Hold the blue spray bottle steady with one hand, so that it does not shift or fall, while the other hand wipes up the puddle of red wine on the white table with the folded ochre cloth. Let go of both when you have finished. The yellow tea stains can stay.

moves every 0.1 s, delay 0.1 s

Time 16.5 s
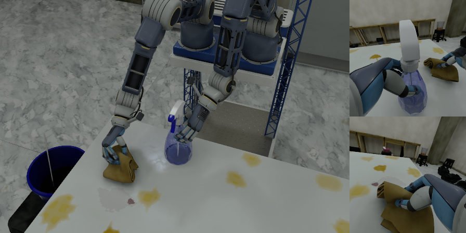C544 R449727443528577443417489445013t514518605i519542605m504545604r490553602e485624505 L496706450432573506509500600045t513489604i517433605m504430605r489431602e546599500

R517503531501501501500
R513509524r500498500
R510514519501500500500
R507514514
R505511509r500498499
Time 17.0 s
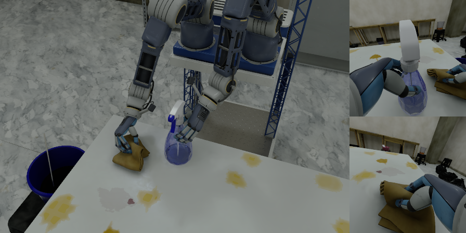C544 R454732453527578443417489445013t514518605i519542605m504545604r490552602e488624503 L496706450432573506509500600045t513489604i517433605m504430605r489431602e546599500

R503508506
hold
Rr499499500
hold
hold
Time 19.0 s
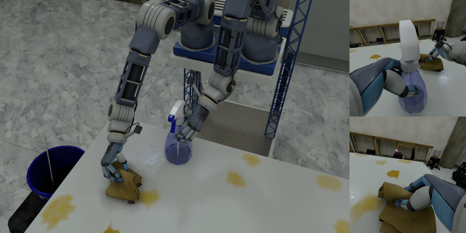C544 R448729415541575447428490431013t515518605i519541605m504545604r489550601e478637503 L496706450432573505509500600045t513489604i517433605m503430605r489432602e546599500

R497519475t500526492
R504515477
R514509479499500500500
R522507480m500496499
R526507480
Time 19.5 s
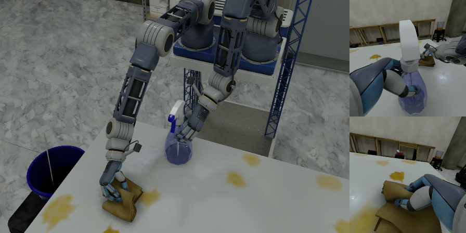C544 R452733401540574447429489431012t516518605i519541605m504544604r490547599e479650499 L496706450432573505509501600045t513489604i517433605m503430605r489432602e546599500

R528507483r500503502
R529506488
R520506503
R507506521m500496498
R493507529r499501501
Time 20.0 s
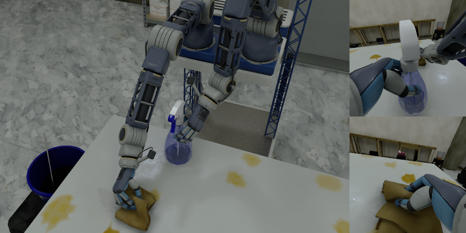C544 R461733399540574446429488430012t516518605i519541605m504544604r491550601e486648496 L496706450432573505509500600045t513489604i517433605m503430605r489432602e546599500

R482507529502500500500e484492507
R480507525t499527492e482495508
R484506519e488499505
R491506513
hold
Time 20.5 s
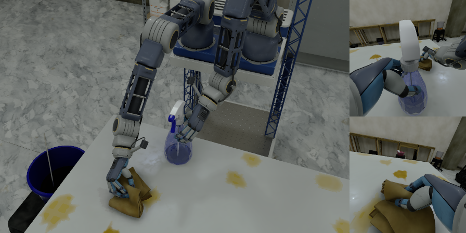C544 R453733408540575447429488430012t516518605i519542605m503544604r490549600e482644499 L496706450432573505509501600045t513489604i517433605m503430605r489432602e546599500

hold
hold
R500500510501501499500
R500494516501502500500
R501486525501503500500
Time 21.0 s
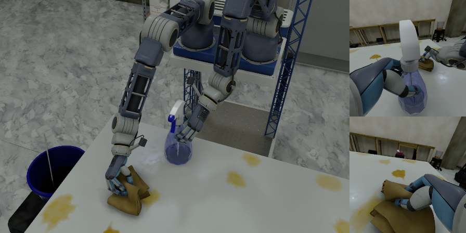C544 R453732412539575447428489432012t516518605i519542605m503544604r490550601e482641499 L496706450432573505509501600045t513489604i517433605m503430605r489432602e546599501

R502482534501504500500r500499500
R503485543501505500500
R503493548502506501500
R503498550502506501500e508478506
R503499549501505501500e504483506
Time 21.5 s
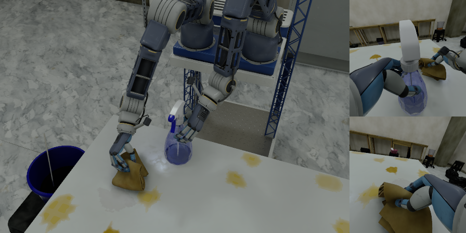C544 R454727434533577445422490438012t515518605i519542605m503544604r490549601e488626503 L496706450432573506509500600045t513489604i517433605m503430605r489432602e546599500

R502500543501505501500e504488504
R502503535501505501500e504494502
R502509527501504501500
R502514521
R501514515500502500500
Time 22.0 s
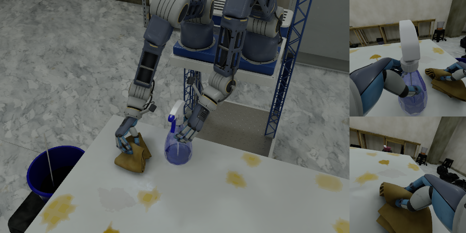C544 R455731451528578444418489444012t514518605i519542605m503545604r490549601e490624503 L496706450432573505509500600045t513489604i517433605m503430605r489432602e546599500

R500511511
R500506507
R500504504
hold
hold
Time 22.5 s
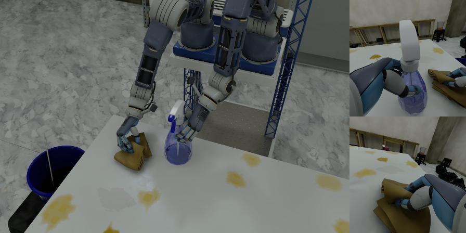C544 R454733453527578443417489445012t514518605i519542605m503545604r490549601e489626502 L496706450432573505509501600045t513489604i517433605m503430605r489432602e546599500

Rt501525492i497485493m500496498 Lt500483497i500509499m501505499r501503500
Rt499514498i499499500m500507502r499510503 Lt500494500i500503500m500502500r500501500
Rt498489502i501526503m500524504r499523504 Lt500501500i500499500m500499500r500499500
Rt499475500i501541500m500542501r499535502 Lt500503500i500497500m499497500r500497500
Rt498469497i499538498m500538499r500532500 Lt500504500i500495500m500495500r500495500
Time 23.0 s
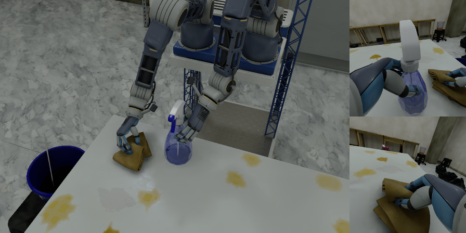C544 R454733454527578443417489446040t514511607i520563609m503565608r490566604e489626502 L496706450432573505509500600049t513491604i518431605m503429605r489430602e546599500

Rt499471493i497531493m501529495r499525497 Lt500517499i500483499m500483499r500487500
R501502501t499479493i498513496m501518495r499521494 Lt500521498i500480499m500483500r500480500
Rt498486494i499505498m500504499r498517495 Lt500516498i500485499r500484500
Rm500498501r498512496 Lt500506499
Rt499500500i501500500m499494502
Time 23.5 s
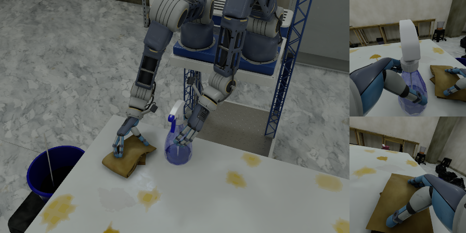C544 R455734454527578444417489445080t512479599i517587605m504593604r490600599e489626502 L496706450432573506509500600081t513511603i518411604m503411605r489410602e546599500

Rt500508504r498500500
Rt501509504r498498501
Rt501507503i500502499m500498500r499496502 L502499501
Rm500498500r499494502 L509498500
R500498501t500502501m500498500r499493502 L517497499
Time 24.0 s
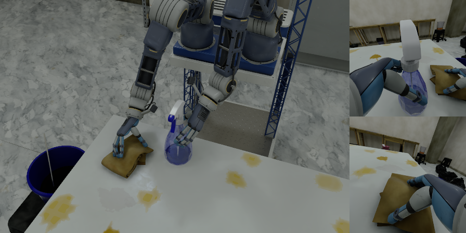C544 R454734454527578444417489445080t513488603i518586605m503590605r489598600e489626502 L497706450432573506509500600081t513511603i518411604m503411605r489410602e547599500

R500492502r499492502 L528496498
R499484503r500493502 L536495498
R498474505m500501500r500494502 L540490498
R496466506r501498501 L540484498
R495462510r501500500e500467521 L537475498e527481513
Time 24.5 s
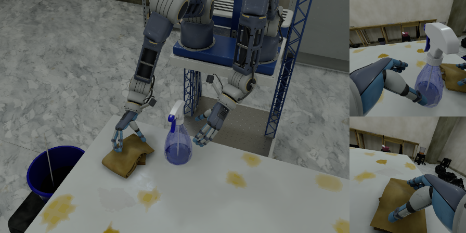C544 R453722456527578444417489445080t513489603i518586605m503590605r489589602e490617507 L517700449432573505508500600081t513510603i518411604m503411605r489410602e559594500

R493461512e498466524 L532467498e525478521
R490459515r500501500e498466527 L526467499
R489459518e499467529 L520472499
R490464517e500471528 L514479499
R492470514e500478524 L509485500
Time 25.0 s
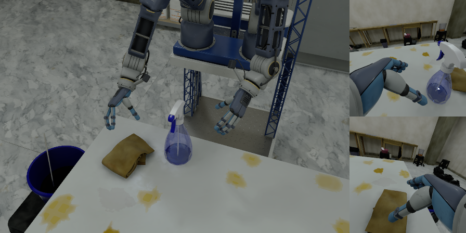C544 R448703463527578444417489446080t513489603i518586605m503590605r489590602e490599521 L528687448432573505508500600081t513510603i518411604m503410605r489410602e570584510

R494478510e501484518 L505492500
R496485507e501490511
Re500495506
R500497502
hold
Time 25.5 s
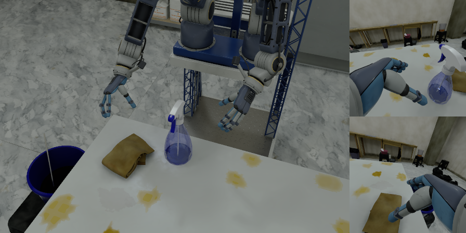C544 R446697466527578444417489445080t513489603i518586605m503590605r489590602e490594527 L529685447432573506509500600081t513510603i518411604m503410605r489410602e571584512

hold
hold
hold
hold
hold
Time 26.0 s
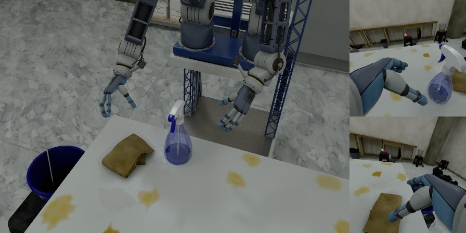C544 R446697466527578444417490445080t513489603i518586605m503590605r489590602e490594527 L529685447432573506509500600081t513510603i518411604m503410605r489410602e571584512

R501498501
hold
hold
L500499501
hold
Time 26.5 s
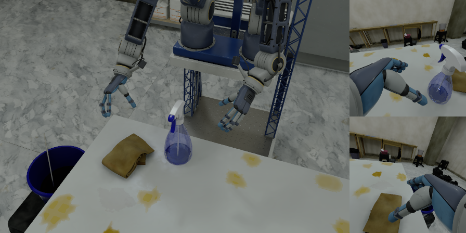C544 R447696466527578444417489445080t513489603i518586605m503590605r489590602e490594527 L529685447432573506509500600081t513510603i518411604m503410605r489410602e571584512

hold
hold
hold
hold
hold
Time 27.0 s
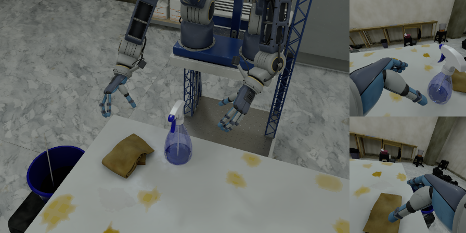C544 R447696466527578444417490445080t513489603i518586605m503590605r489590602e490594527 L529685447432573506509500600081t513510603i518411604m503410605r489410602e571584512

hold
hold
hold
hold
hold
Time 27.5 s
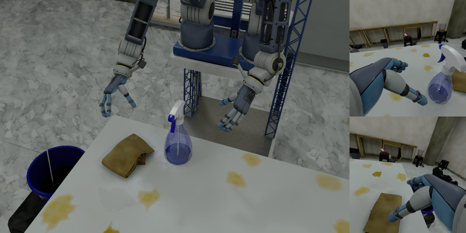C544 R447696466527578444417490445080t513489603i518586605m503590605r489590602e490594527 L529685447432573506509500600081t513510603i518411604m503410605r489410602e571584512

hold
hold
hold
hold
hold
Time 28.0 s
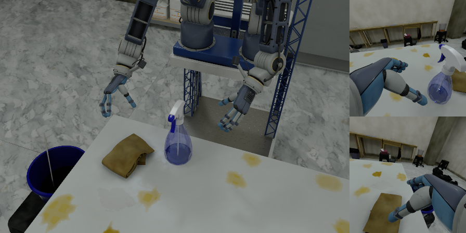C544 R447696466527578444417490445080t513489603i518586605m503590605r489590602e490594527 L529685447432573506509500600081t513510603i518411604m503410605r489410602e571584512

done
